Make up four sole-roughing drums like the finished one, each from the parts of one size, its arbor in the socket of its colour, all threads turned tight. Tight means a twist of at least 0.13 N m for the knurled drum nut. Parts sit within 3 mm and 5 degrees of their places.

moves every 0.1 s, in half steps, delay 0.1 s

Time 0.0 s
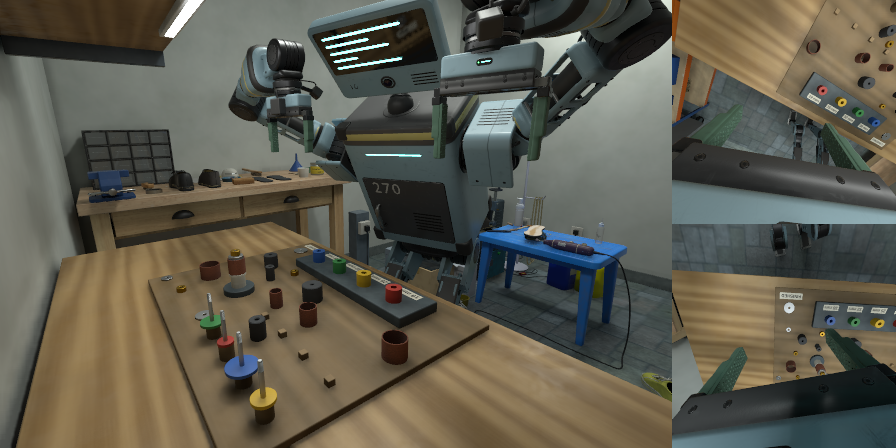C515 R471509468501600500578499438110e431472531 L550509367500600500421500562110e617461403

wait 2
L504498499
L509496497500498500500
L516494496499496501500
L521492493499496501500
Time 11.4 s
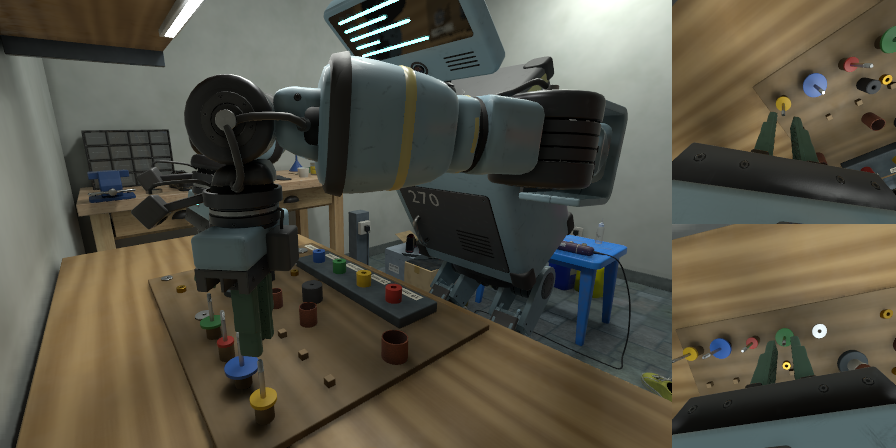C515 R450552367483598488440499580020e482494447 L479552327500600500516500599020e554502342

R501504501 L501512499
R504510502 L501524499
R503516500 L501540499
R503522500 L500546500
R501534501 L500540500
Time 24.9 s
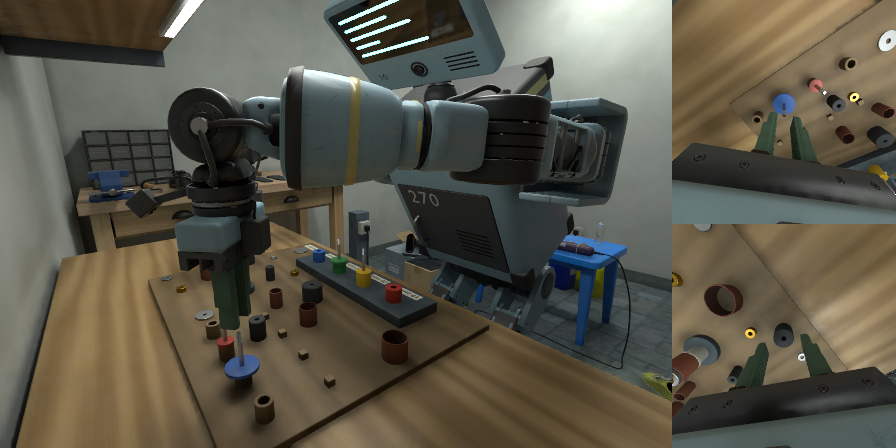C515 R445560445499600501487499599046e454487518 L470552340500600500517500598020e546502350

R500520500 L500522503
R500534500 L500538503
R500540500 L500546500
R500532500 L500540500
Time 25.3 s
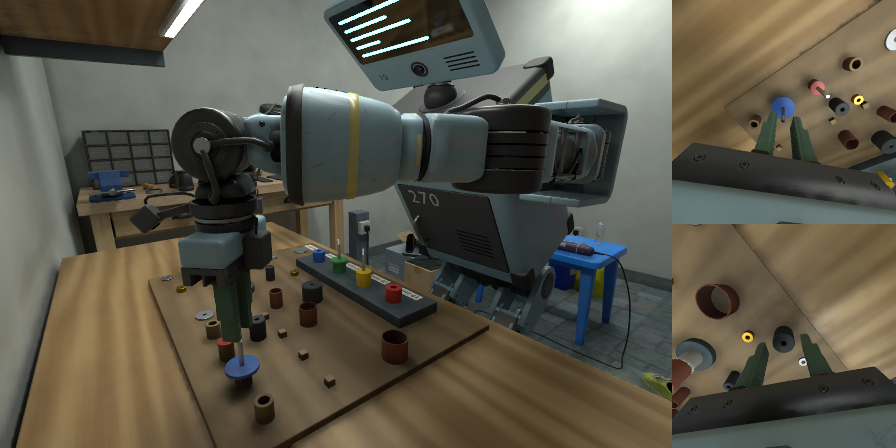C515 R445566444500600501487499599046e453490517 L470559340500600500517500598020e546506349

R500520500 L500524500
L500510500
R500504500
hold
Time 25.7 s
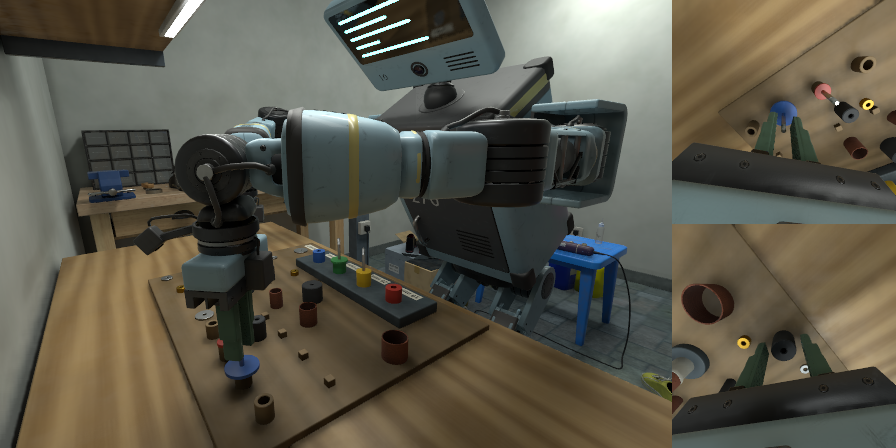C515 R445569444499600501487499599046e453491517 L470562340500600500517500598020e546508349

hold
R500500500500500500480 L500500500500500500480
hold
hold
hold
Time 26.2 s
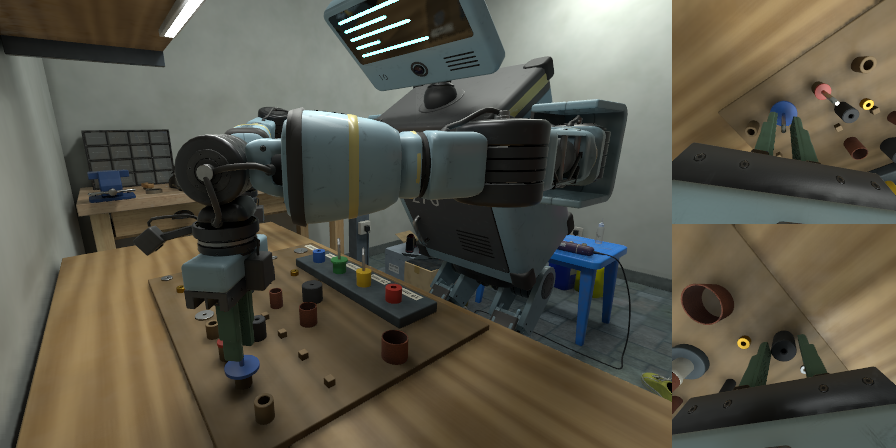C515 R445569444499600501487499599031e453492517 L470562340500600500517500598020e546508349

hold
R500500500500500500493
R500500500500500500504
hold
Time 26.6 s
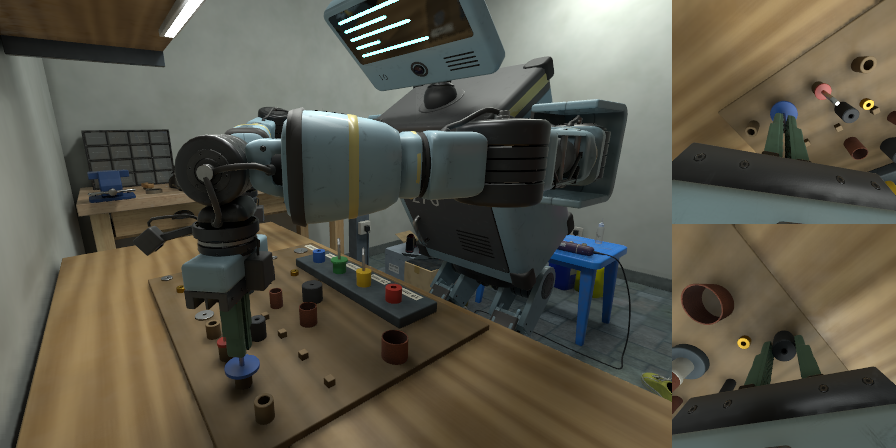C515 R445569444499600501487499599030e453492517 L470562340500600500517500598005e546508349

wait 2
R500486500
R504470499
R519452491
R539442483e509466489
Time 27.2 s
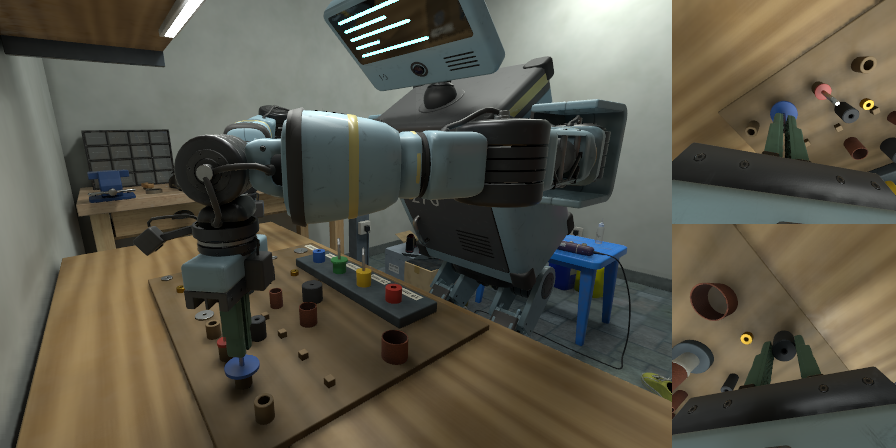C515 R446563444499600500487499599030e453489517 L470562340500600500517500598005e546508349

R562446469e511460473
R580456460e509466461
R592462454e511466451
R592462454
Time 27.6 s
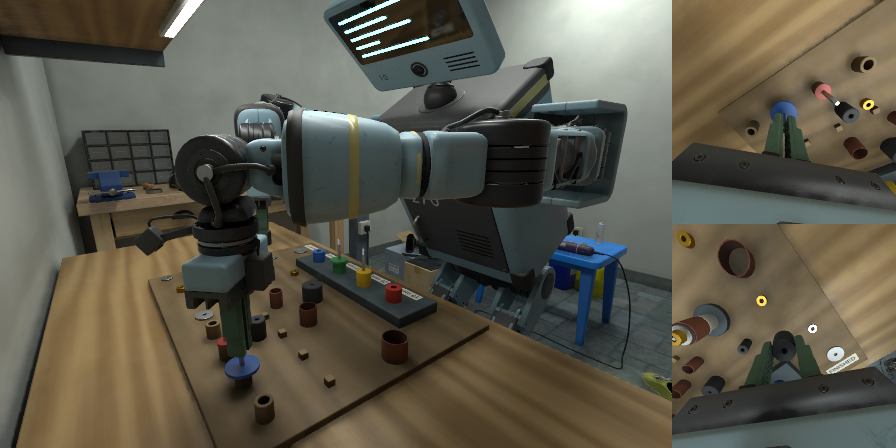C515 R462553436499600501487499599030e455481510 L470562340500600500517500598005e546508349

R590462456
R590460456
R592460454
R589462454e531464437
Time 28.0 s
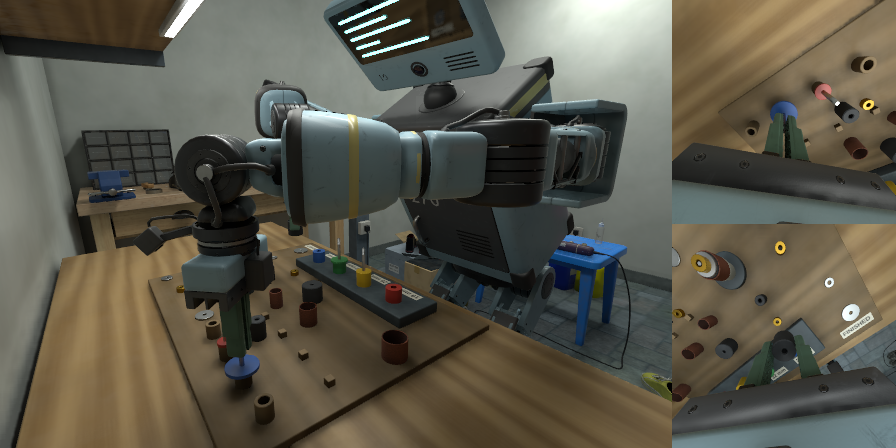C515 R482545426499600501487499599030e460474497 L470562340500600500517500598005e546508349

R583466457e534464440
R577472462
R560492470
R542512480
